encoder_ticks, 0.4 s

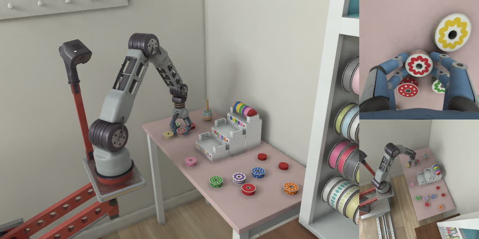R joints -29 37 110 0 33 -106, 758 252 19, 0 0 -100, -70 71 0, 44, tips 19 -30 146, 18 30 146, -18 30 146, -18 -30 146. Torso joints 366. Base. Camera 84 -1174 856, 38 81 -44, 89 -45 -6
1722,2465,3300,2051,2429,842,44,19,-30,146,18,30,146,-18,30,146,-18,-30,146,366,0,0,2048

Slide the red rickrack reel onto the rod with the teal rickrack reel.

1726,2434,3270,2051,2490,856,24,19,-16,142,18,10,140,-18,10,140,-18,-10,140,366,0,0,2048
